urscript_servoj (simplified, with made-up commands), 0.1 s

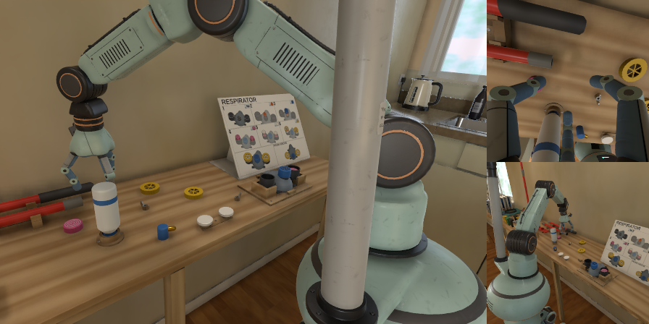R joints -35 44 72 -9 55 147, 497 346 90, 4 -2 -100, -31 -95 1, 77, tips 0 -47 146, 41 23 147, -40 23 147. Torso joints 254. Base. Camera -208 497 438, 68 -62 -38, -65 -76 8
servoj([-0.6087, 0.7686, 1.2611, -0.1581, 0.9677, 2.5720])
rq_move(117)
set_thumb([0.000, -0.047, 0.146])
set_index([0.041, 0.023, 0.147])
set_middle([-0.040, 0.023, 0.147])
set_torso([0.254])
set_base([0.000, 0.000, 0.0000])

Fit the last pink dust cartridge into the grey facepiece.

servoj([-0.6830, 0.8345, 1.1656, -0.1671, 1.0045, 2.7452])
rq_move(116)
set_thumb([0.000, -0.047, 0.147])
set_middle([-0.041, 0.023, 0.147])
